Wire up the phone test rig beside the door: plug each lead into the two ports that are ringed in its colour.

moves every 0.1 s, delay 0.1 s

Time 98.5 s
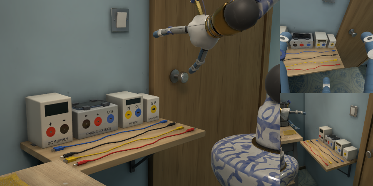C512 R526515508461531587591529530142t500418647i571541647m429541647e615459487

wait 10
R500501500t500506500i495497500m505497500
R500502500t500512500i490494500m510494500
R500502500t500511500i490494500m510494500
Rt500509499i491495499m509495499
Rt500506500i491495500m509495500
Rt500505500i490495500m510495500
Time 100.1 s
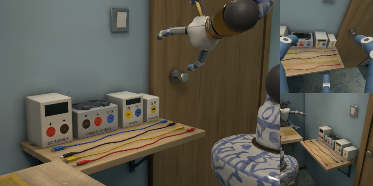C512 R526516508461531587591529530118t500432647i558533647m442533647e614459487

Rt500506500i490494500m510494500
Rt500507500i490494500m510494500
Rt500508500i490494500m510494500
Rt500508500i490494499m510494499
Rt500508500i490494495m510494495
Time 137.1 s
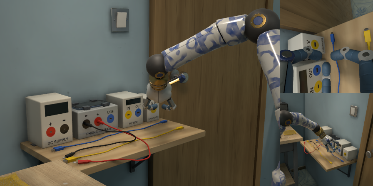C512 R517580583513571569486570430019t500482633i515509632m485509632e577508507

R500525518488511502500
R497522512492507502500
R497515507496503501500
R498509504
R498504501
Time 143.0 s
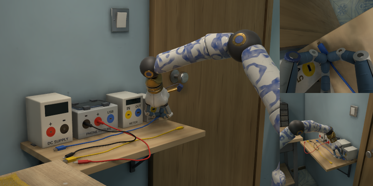C512 R518591594520582554472557423002t500493631i510505633m491503632e572519518

R503490497502498499500t500505497i490495493m510497493
R506484495504496499500t500506496i489495492m511496492
R507479495506493498500i489495492
R507475493509490498500i489495492
R507474491511488498500
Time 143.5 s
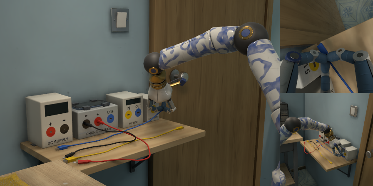C512 R520582592516576563481565426001t500494631i509504633m491502632e577511511

R505475488510486498500
R500477485509485498500
R494481482507484499500
R490484479505483500500
R485489476502482500500e513488477
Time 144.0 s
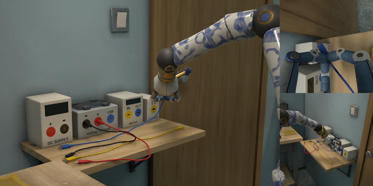C512 R518570584497565576502576435001t500494631i509504633m491502632e584499495

R480494474501481500500
R477498475500481500500
R476499475499481500500
R476501475498481500500
R476502476498481500500
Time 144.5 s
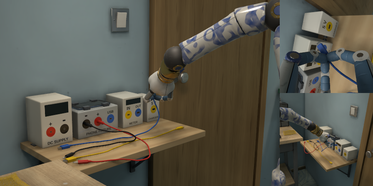C512 R506569570472565571524576440001t500494631i509504633m491502632e587496486

R476503477497481499500
R476503477495482497500
R477505479494483496500e507506519
R476508480493483495500
R477514483494486496500
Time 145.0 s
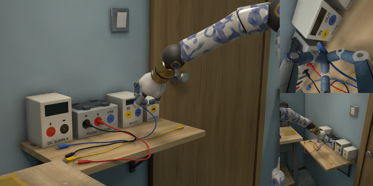C512 R492571558456572553547569446001t500494631i509504633m491502632e590498492

R476520484495489496500
R477523489497493497500
R480524495498496499500
R484520499499498500500
R488515503
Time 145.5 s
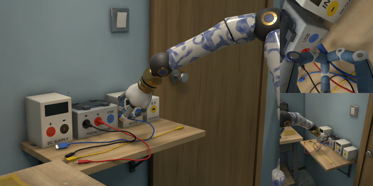C512 R481583553453577544557564448000t500494631i509504632m491503632e583504504

R493508504
R496504504
hold
hold
hold
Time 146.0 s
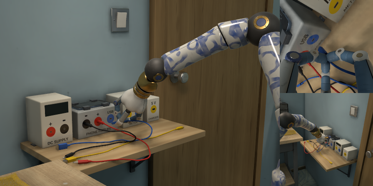C512 R479586555453577544556564448000t500494631i509504632m492503632e581506506

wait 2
R499500500503503501500
R499499500505506503500
R499498500508509505500
R500497501510512506500
R499498500509511506500
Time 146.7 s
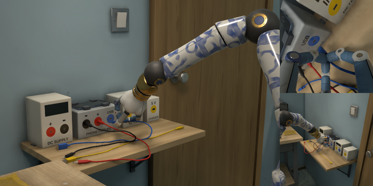C512 R479585555454570555548571449000t500494631i509504632m492503632e576503498

R500498500507508505500
R500499501
hold
hold
hold
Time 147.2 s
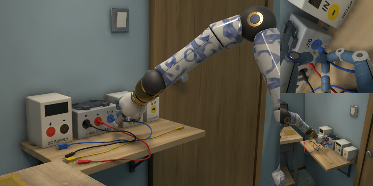C512 R478584556456563564539578451000t500494631i509504632m492503632e573503497

R499499501
R498499503
R497500504
R496501504
R496501504
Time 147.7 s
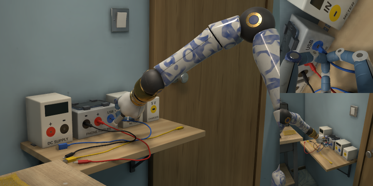C512 R477584557456563564539578451000t500494631i509504632m492503632e573504498

R496501503
R496502504
R495502505t500505497
R495502506
R495502507
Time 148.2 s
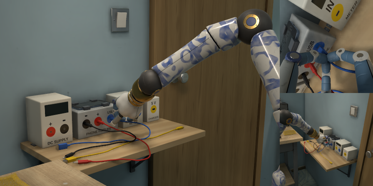C512 R476585558456563564539578451000t500495630i509505632m492505632e571505499

R494502507
R495501506
hold
hold
hold
hold
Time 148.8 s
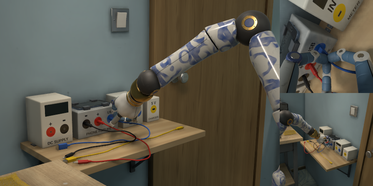C512 R475585559456563564539578451001t500496630i509506632m492506632e571505500

R498500503m511493493
Rt500501499i492495495m508495495
R499500502t500496501i497498498m503498498
R500499501t500490502i503501500m496501500
R501499500t500493502i501500500m498501500
R502497498t500491502i506503501m493503501
R504493496t500497501i503501501m497502501
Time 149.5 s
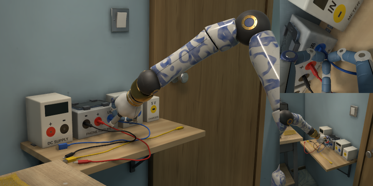C512 R475585559456563564539578451010t500487632i511507632m489507632e571505499

R507485493t500496500i504502500m496502500
R509478491m498501500
R508478490i502501500
R506483492t500499500
R503490496
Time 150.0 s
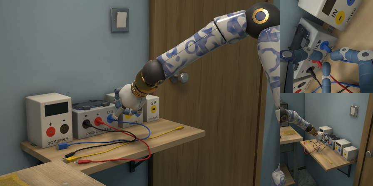C512 R479576554456563564539578451018t500483632i515508633m485509633e576500492

R501496499
hold
hold
R505499500500504500500
R510499500500508500500
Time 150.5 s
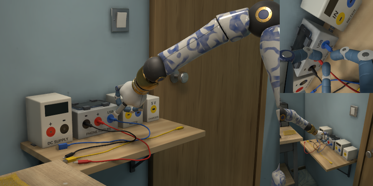C512 R480574554457563565538578450019t500483632i515509633m485509633e577499491

R517499500500514500500
R523499502500519501500e498499496
R530499504501524501500e497500498
R535499507501529500500
R536499510501531500500
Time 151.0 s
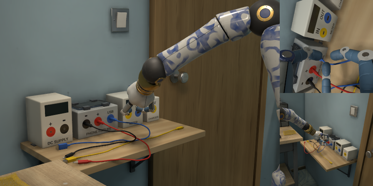C512 R494574556483562576516578440019t500483632i515509633m485509633e575499489

R537500513500532500500
R537501515500532500500
R536502516499532500500
R535504516498532501500
R534507516497532502500
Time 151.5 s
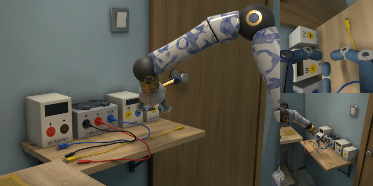C512 R514575563525564573480577440019t500482632i515509633m485509633e570503494

R530511514494530504500
R525515513492528506500
R519520510490525508500
R513523507490521508500e499516524
R507522504492515507500
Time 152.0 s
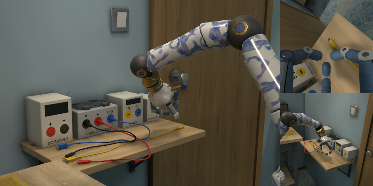C512 R527584568546577544444564447019t500482632i515509633m485509633e567510505

R503519503495510506500
R501514501497505504500
R500509500498502502500
R500505500
R500501500500500500500
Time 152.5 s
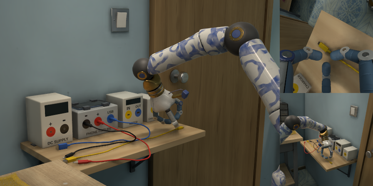C512 R528591568545582535435557450019t500482632i515509633m485509633e567513509

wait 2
R500500500
R501502501
R503503502
R504503502500499500500
R505503502
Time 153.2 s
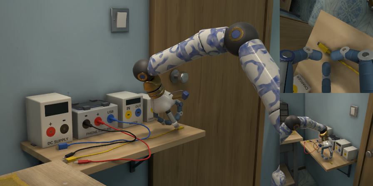C512 R528592569545582535435557450019t500482632i515509633m485509633e568513510

R505504501
R504504502500499500500
R503504502
R503504501
R502505501500499500500
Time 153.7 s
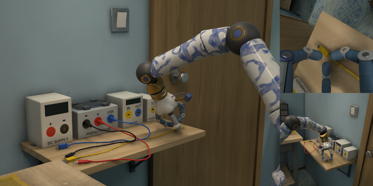C512 R531594570545582536436557449019t500482632i515509633m485509633e569513510

R501505502
R500505503
R500505503
R499505503
R499504503
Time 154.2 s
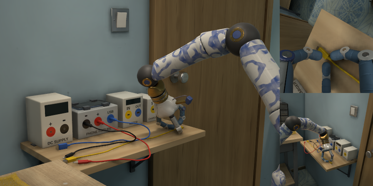C512 R531597571544582536437557448018t500482632i515508633m485508632e568514511

R501499500
Ri499502500m498502501
hold
hold
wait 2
R499501500t500505500i496497500m504498500
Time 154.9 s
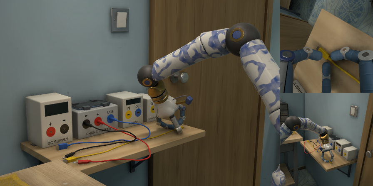C512 R531597571544582536437557448019t500482632i515509633m484509632e568514511

R500502500
R500503500t500505500i496497500m504498500
R501503500t500504500i495498500m505498500
R501503500t500504500i495498500
R501504500t500504500i495499500m505499500
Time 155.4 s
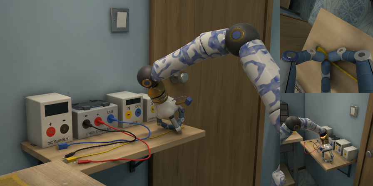C512 R531597571544582536437557448005t500490633i510504633m490504632e568514511

Rt500505500i495498500m505499500
Rt500505500i499501500m501502500
Rt500501499i496500498m503501498
Rt500503497i494498495m506499495
R501502501m506498496
R501500501
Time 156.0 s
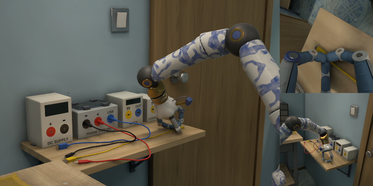C512 R531597571544582536437557448003t500492632i509503633m490504632e568514511

R501499501t500502499
R501497501
R500496500
R500495500
R500493500
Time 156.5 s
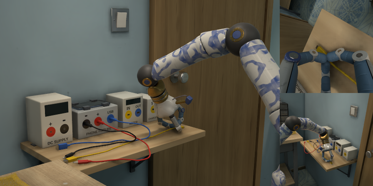C512 R531596571545582536437557448002t500493631i509504633m490504632e568513510

R500491500
R500490500
R500490500
R500493500
hold
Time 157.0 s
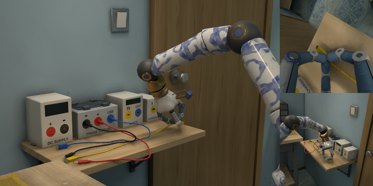C512 R531592571544582536437557448002t500493631i509504633m490504632e569512509

R500499500
hold
Rt500503498i493497495m507498496
R499497500501499500500t500505497i490495493m510496494
R498493499501497499500t500506496i489495492m511496493
R497489498502494498500
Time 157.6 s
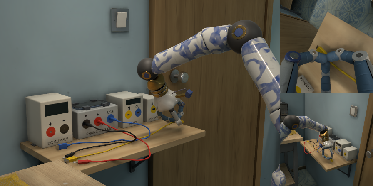C512 R530590571544581538438558447001t500494631i509503633m491504633e569511508

R496488498503491497500m511495492
R496487498504488496500
R495486498505485495500
R495487497506483495500
R494488497506482496500
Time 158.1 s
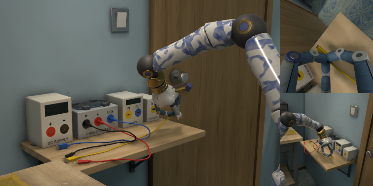C512 R528583570539574554456567440001t500494631i509504633m491504633e571506502

R493489497504482498500
R492490497503482498500
R491491497502482499500
R489493497501482500500
R488494497501481500500
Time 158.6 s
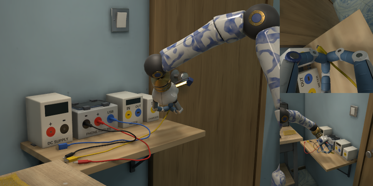C512 R523578569521570568479571433001t500494631i509504633m491504633e576500493

R488495497501481500500
R488497497500481500500
R487498497500482500500e512495492
R486499497500481501500
R487499497500481501500
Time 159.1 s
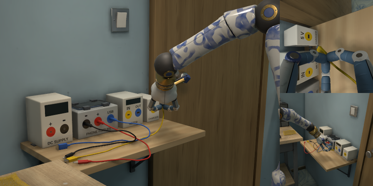C512 R515576568496569572503572431001t500494631i509504633m491504633e582497488

R487500498499481500500
R487501498499482500500
R487502498498482500500
R487502498497481499500
R487502498496481498500
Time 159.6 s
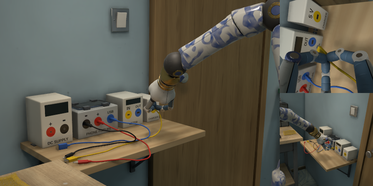C512 R507577567473571565527570434001t500494631i509504633m491504633e585496486

R487503498496482498500
R487506499496484499500
R486509499496485499500
R486512501497489499500
R486513502499492499500
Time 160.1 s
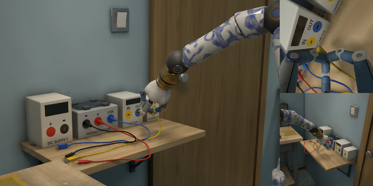C512 R500581566460576551547565440001t500494631i509504633m491504633e589499495

R487512504
R490509505
R492506504499500500500
R495503504
hold
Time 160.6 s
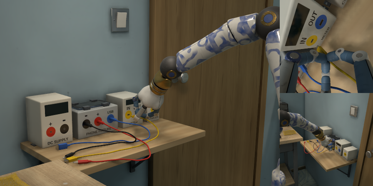C512 R494585568458577548550564441001t500494631i509504633m491504633e586503502

hold
hold
hold
R499500502501500503500
R498500504502500506500
R497500505502500507500
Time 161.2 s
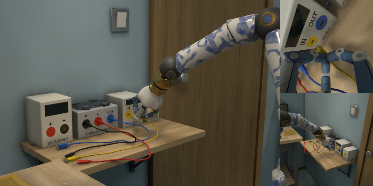C512 R494585569456575549548566442001t500494631i509504633m491504633e585503501

R498501504501500507500
hold
hold
R500499500
hold
hold
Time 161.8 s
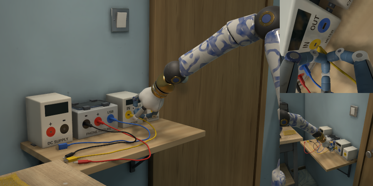C512 R493585570451571550543570443001t500494631i509504633m491504633e585502500

R499501501500500501500
R498501501
R497501502499500501500
R496500504
R496500505
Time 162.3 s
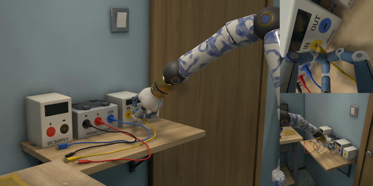C512 R492586571450571550542570442001t500494631i509504633m491504633e585503502

R496499505
R495499506
R494501508
R494502508
R493502508
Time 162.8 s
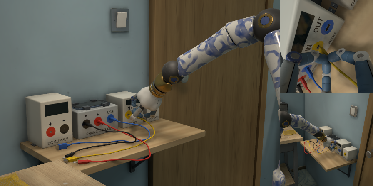C512 R491585572450571550542570442001t500496630i509506632m491506632e585504503

hold
R494502508
hold
hold
R495502506
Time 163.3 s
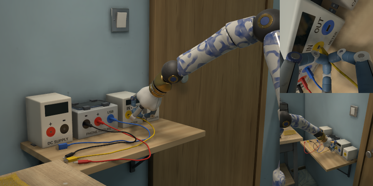C512 R491585572450571550542570442001t500496629i509507632m491507632e584504504

R496502505
R499501503
R501501500
R503500498
R505500496
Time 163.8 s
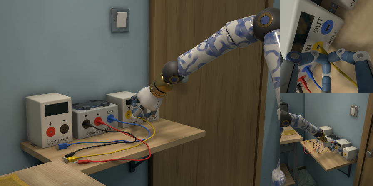C512 R492585572450571550542570442001t500495630i509505633m491505633e585503502

R505499496
R504499497
hold
hold
hold
